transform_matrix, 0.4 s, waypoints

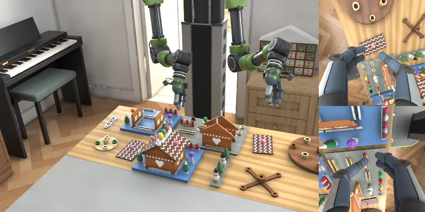R 423 46 104, -3 0 -100, -100 -1 3, 16, tips 0 -17 145, 12 15 146, -12 16 147. L 449 489 204, 17 12 -98, 95 -29 12, 30, tips 0 24 145, 12 -23 146, -12 -24 147. Base. Camera 1863 635 951, -79 -39 -48, -41 91 -7
right matrix: 0.007 -0.999 -0.032 0.423 -1.000 -0.007 0.001 0.046 -0.001 0.032 -0.999 0.104; gripper: 0.016; thumb: 0.000 -0.017 0.145; index: 0.012 0.015 0.146; middle: -0.012 0.016 0.147
left matrix: 0.269 0.949 0.166 0.449 0.949 -0.291 0.125 0.489 0.166 0.124 -0.978 0.204; gripper: 0.030; thumb: 0.000 0.024 0.145; index: 0.012 -0.023 0.146; middle: -0.012 -0.024 0.147
base: 0.000 0.000 0.000

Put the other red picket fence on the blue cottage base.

right matrix: 0.001 -1.000 -0.003 0.450 -1.000 -0.001 -0.004 0.092 0.004 0.003 -1.000 0.073
left matrix: 0.269 0.949 0.166 0.449 0.949 -0.291 0.124 0.490 0.166 0.124 -0.978 0.204; index: 0.012 -0.022 0.146
